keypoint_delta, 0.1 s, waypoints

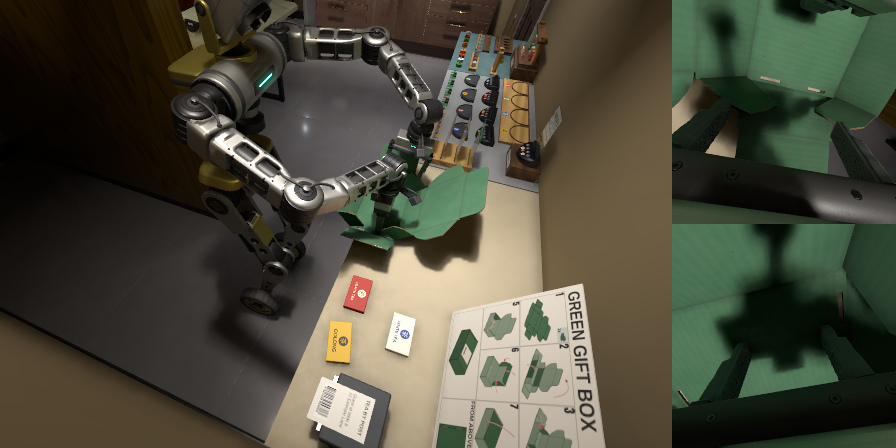R 162 740 624, 1 100 0, -36 0 -93, 75. L 231 655 766, -14 99 5, -94 -14 32, 107. Base. Camera 1574, 1 78 63, 100 -2 0

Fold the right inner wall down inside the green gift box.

R499507499500499504498499496 L476504510499499499499500500 B500500500
